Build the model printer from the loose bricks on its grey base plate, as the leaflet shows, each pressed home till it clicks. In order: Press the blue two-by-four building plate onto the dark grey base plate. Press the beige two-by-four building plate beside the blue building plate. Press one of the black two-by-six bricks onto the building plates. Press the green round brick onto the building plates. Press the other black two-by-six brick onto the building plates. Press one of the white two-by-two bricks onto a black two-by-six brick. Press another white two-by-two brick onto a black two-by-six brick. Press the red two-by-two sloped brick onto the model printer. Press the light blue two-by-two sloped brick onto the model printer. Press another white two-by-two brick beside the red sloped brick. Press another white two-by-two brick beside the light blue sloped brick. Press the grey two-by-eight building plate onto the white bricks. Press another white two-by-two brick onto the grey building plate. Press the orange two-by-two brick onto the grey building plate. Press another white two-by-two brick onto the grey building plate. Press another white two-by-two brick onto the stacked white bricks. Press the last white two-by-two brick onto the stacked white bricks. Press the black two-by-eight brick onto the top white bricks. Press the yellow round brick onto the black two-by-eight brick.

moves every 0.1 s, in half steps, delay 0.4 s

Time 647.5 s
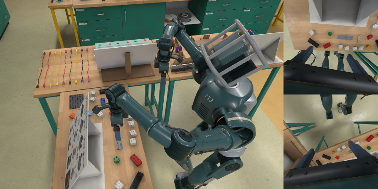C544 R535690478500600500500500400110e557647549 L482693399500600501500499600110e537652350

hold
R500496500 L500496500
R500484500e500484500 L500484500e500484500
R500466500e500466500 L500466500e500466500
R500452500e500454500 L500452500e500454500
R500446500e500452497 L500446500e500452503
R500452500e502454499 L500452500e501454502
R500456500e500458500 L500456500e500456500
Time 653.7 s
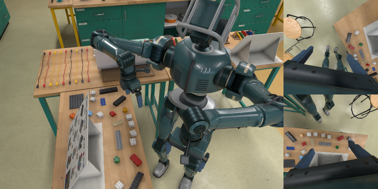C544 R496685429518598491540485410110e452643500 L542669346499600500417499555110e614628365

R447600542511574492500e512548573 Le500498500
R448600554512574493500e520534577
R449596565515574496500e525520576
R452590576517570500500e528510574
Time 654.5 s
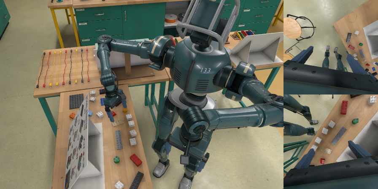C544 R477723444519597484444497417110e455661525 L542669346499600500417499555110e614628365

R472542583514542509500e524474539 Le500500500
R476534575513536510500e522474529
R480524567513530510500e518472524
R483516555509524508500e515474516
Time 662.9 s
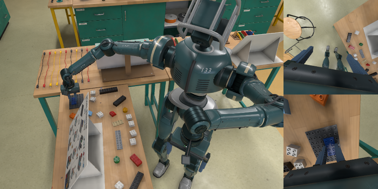C544 R395758504499600500403499476025e458670529 L543669346499600500417499555110e614628365

hold
hold
hold
R501500502500500500510
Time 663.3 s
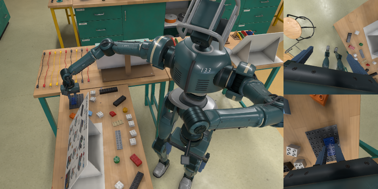C544 R395758504499600501403500476025e458670530 L542669346499600500417499555110e614628365

R501500502500500500509
R500502500
hold
R500498500
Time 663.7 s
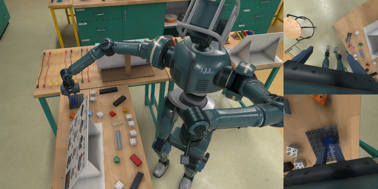C544 R395758504500600501403500476025e458670530 L543669346499600500417499555110e614628365

R504486502
R510468507
R529446516500498500500
R549430526500496500538
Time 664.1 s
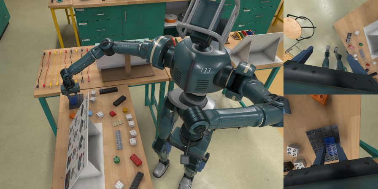C544 R395758504499600501403500476034e458670530 L543669346499600500417499555110e614628365

R570430523500494500500
R584438515500494500500e547434567
R594452502500494497500
R598464491500496497500
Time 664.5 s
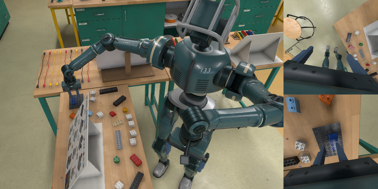C544 R401748507499600501403500475034e462660539 L542669346499600500417499555110e614628365

R601480482502496499500
R601492472500494500500
R601504462
R597512455499496498500
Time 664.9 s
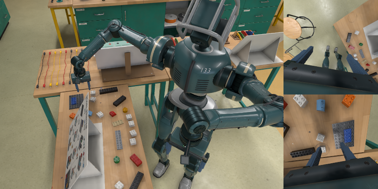C544 R417737508499600501404500471066e469650549 L543669346499600500417499555110e614628365

R592518449500494500500e497504500
R588522444502494499500
R583528438
R577534435499496498500
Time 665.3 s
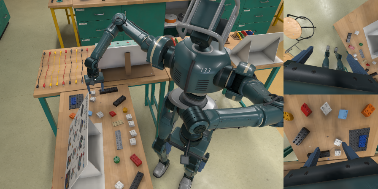C544 R439736502499600500405499468072e476642554 L543669346499600500417499555110e614628365

R569536429500494500500
R563538423500494500500
R555540417500496500500
R545540414499496498500
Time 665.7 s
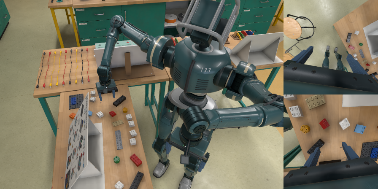C544 R457741490500600501406500465072e473645552 L543669346499600500417499555110e614627365

R528536417499496498500
R513530428500496500500
R505520446
R499512466
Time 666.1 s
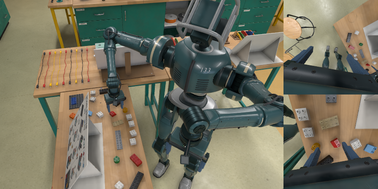C544 R471750471500600500408500461072e461662538 L542669346499600500417499555110e614627365

R498506484
hold
hold
hold
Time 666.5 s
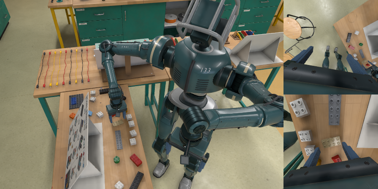C544 R473755459500600501409500459072e458671528 L542669346499600500417499555110e614627365

hold
R500508500500498500500
R503518500498496501500
R503518500
R500510500
R500504500
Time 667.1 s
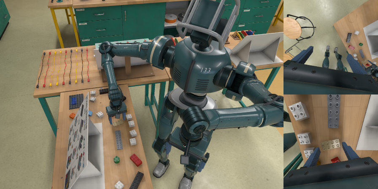C544 R472756458500600500409500459072e457673527 L542669346499600500417499555110e614627365

R500502500
hold
R500500500500500500460
R500500500500500500460
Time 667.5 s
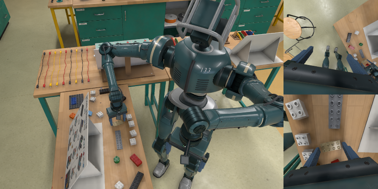C544 R473758458500600500410499457072e457674526 L542669346499600500417499555110e614627365

R500500500500500500460
R500500500500500500460
R500500500500500500490
R500500500500500500490
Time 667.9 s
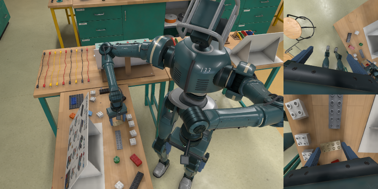C544 R473758458500600500410499457064e457674526 L542669346499600500417499555110e614627365

R498498501500500500490
R502486509500506500500
R504472519500512500500
R505458536500524500500
R502452553500532500500
R493454565500538500500
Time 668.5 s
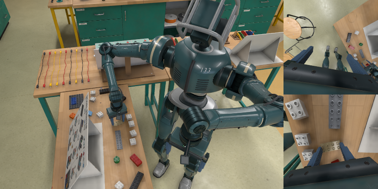C544 R473758458500600500410499457057e458674526 L542669346499600500417499555110e614627365

R486458568500538500500
R476464565500538500500
R469470566500538500500e542440556
R461476564499538498500
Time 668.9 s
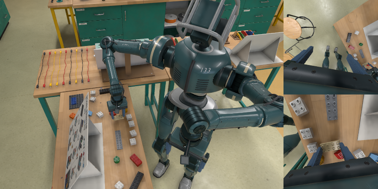C544 R473749467499600500403499475057e461663537 L542669346499600500417499555110e614627365

R454480562499538498500
R448486561502538499500
R444492559503538500500
R439496555501538502500
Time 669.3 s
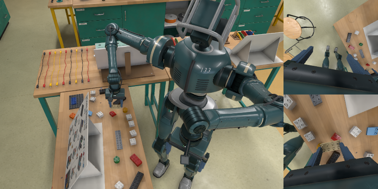C544 R469743480499600500400499500057e467652546 L542669346499600500417499555110e614628365

R437498552500538500500
R435502546500538500500
R433506540500538500500
R430510537500538500500
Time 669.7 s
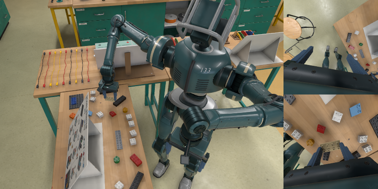C544 R458740492500600500404500528057e475643553 L542669346499600500417499555110e614628365

R429512535500538500500
R427516529501538502500
R426518525500538503500
R428522517498538501500
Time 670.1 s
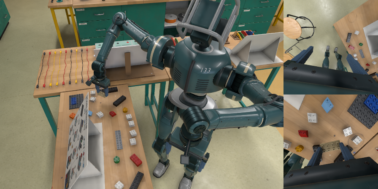C544 R444740502500600500416500554057e477641555 L542669346499600500417499555110e614628365

R426524511500540500500
R424528502500540500500
R426530495500538500500
R432530486501536502500
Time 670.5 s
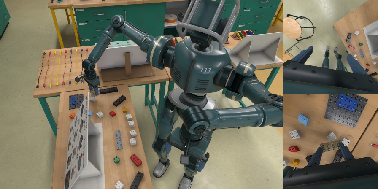C544 R429743509500600500434500575057e473645552 L542669346499600500417499555110e614628365

R439530478501534502500
R457526479501524502500
R476520485498514501500
R492510493
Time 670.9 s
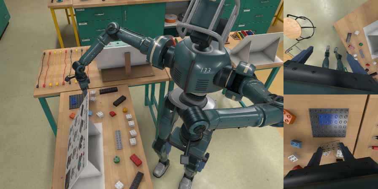C544 R413749510501600500458500591057e466654545 L542669346499600500417499555110e614628365

R499504498500502500500
R500500500
hold
hold
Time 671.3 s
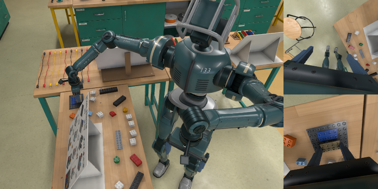C544 R403755506500600500476500597057e461663537 L542669346499600500417499555110e614628365

R499502498
R499506498503500500500
R499508498
R500506500
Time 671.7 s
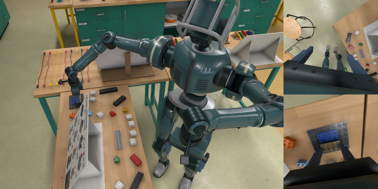C544 R403755506500600500476500597057e461663537 L542669346499600500417499555110e614628365

R500504503
R497502502
R497500500
R499502496
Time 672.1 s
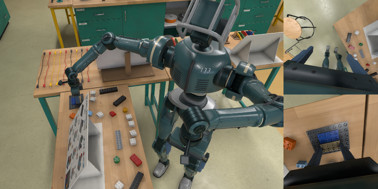C544 R403756506500600501476499597057e461664536 L542669346499600500417499555110e614628365

R502510496
R502518499
R501526502
R501534502
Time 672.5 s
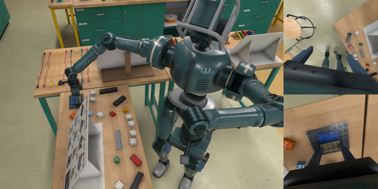C544 R403756506500600501476499597057e460664536 L542669346499600500417499555110e614628365

R501532502
R501526502
R501514502
R501502502
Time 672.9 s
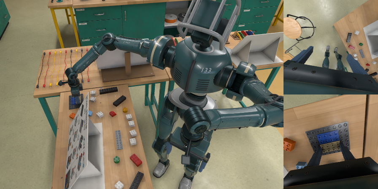C544 R403758506499600501476499597057e460665535 L543669346499600500417499555110e614628365

R501500502
hold
hold
hold
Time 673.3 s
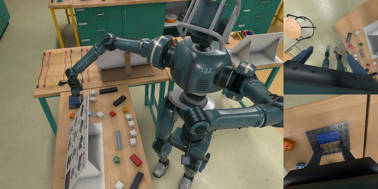C544 R403758506500600501476499597057e460665536 L543669346499600500417499555110e614628365

R500500500500500500510
R500500500500500500509
hold
hold
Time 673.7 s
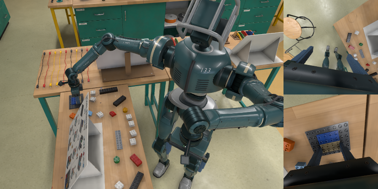C544 R403758506500600501476499597057e460664536 L543669346499600500417499555110e614628365

R502498499
R504482499500498500500
R513462500
R532438496500494500500
R554422489500488500474
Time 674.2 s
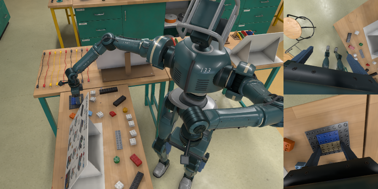C544 R403758506500600501476499597066e460664536 L542669346499600500417499555110e614628365

R569416479500486500500e535452551
R573420468502486499500
R575426457502486499500
R577434450500486497500
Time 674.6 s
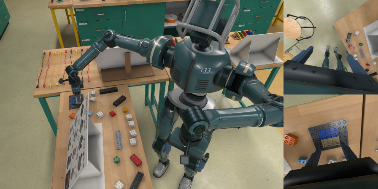C544 R406750505500600501474499597066e463659540 L542669346499600500417499555110e614628365

R580442443499486498500
R579448436499486498500
R577454430500486500500
R577460425502486499500
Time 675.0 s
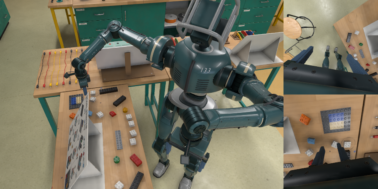C544 R421733499499600501464498593040e470650549 L542669346499600500417499555110e614628365

R576466421500486497500
R576470418499486498500
R575476417499486498500
R574480415500486500500
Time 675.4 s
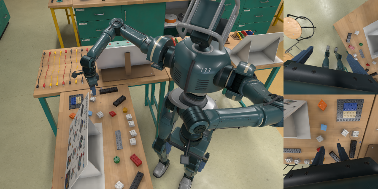C544 R437722486499600501455499589040e471648551 L543669346499600500417499555110e614628365

R571486412500486500500
R569490409499486498500e455554406
R566494408500486497500e460546393
R565496407502486499500e467542385
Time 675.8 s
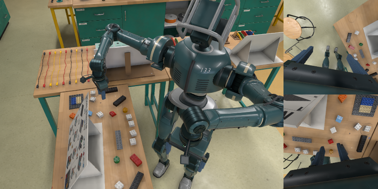C544 R455715467499600501445499584040e462658539 L543669346499600500417499555110e614628365

R565502407500486500500e479544378
R564506405499486498500
R563512403499486498500
R559514401500486500500e506510384
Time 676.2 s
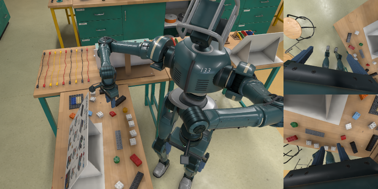C544 R468712450500600500438499578040e455666524 L542669346499600500417499555110e614628365

R556520401500486500500e514502388
R553522403497488500500
R551530402497486500500
R547536403499486498500
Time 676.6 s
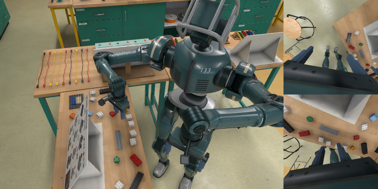C544 R482713430500600501430499572040e452674497 L542669346499600500417499555110e614628365

R541542402499486498500
R537548403499486498500
R532556406497486500500
R526564411497486500500
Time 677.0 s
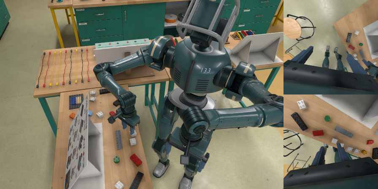C544 R493718409500600501423499564040e457676474 L542669346499600500417499555110e614628365

R517572412499486498500
R509580418499486498500
R500580430497488500500
R494574445497490500500
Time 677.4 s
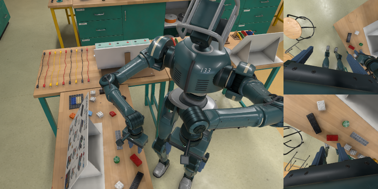C544 R502730387500600501416500555040e471681452 L542669346499600500417499555110e614628365

R491556464497492500500
R492538479
R493518490498498501500
hold
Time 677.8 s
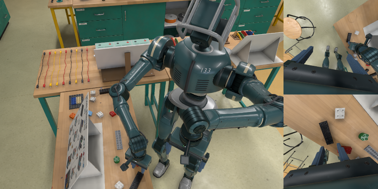C544 R504743372500600501412500548040e481684443 L542669346499600500417499555110e614628365

hold
hold
hold
R498504497
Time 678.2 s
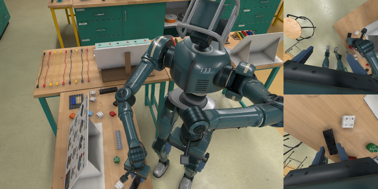C544 R503752366500600500410500544040e487686439 L542669346499600500417499555110e614628365

R495508494499498498500
R496512495
R499514498
R500514500
R500508500
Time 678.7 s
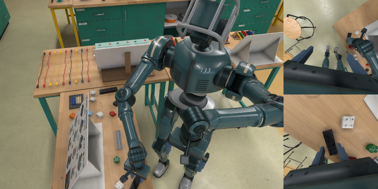C544 R502752366500600500410500544040e487686439 L542669346499600500417499555110e614628365

R500504500
hold
R500500500500500500460
hold
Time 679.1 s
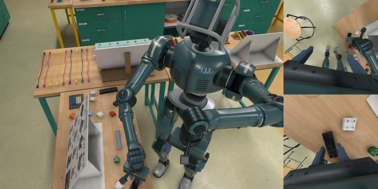C544 R502755366500600500410500543040e488687439 L542669346499600500417499555110e614628365

hold
hold
hold
hold
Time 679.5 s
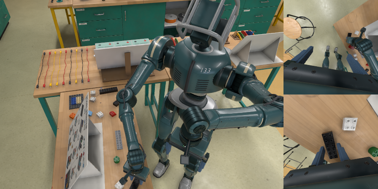C544 R502755366500600500410500543038e489687439 L542669346499600500417499555110e614628365

R502492503
R506478511500502500500
R512458526500506500500
R519438548501510502500
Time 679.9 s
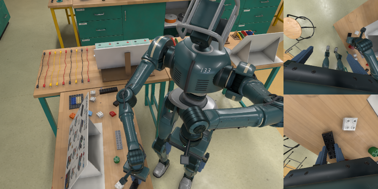C544 R502755366500600500410500543025e489687439 L542669346499600500417499555110e614628365

R522428566503510500500
R517426577502512499500
R509428583502514499500
R503432588503514500500
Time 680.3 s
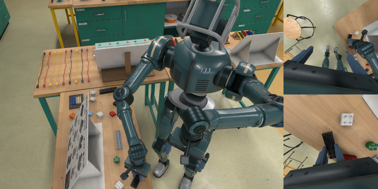C544 R504749369500600499411500546025e485686441 L542669346499600500417499555110e614628365

R497438592503514500500
R489444596503514500500
R479448596502512499500
R472452596500512500500e453472577
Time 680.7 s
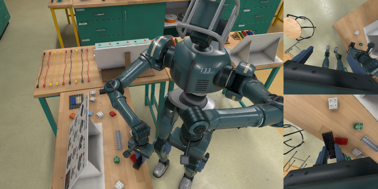C544 R507734386500600499416501554025e472683451 L542669346499600500417499555110e614628365

R467458597500514500500e455460583
R463462600503514500500
R457468599503514500500
R453474597502514499500
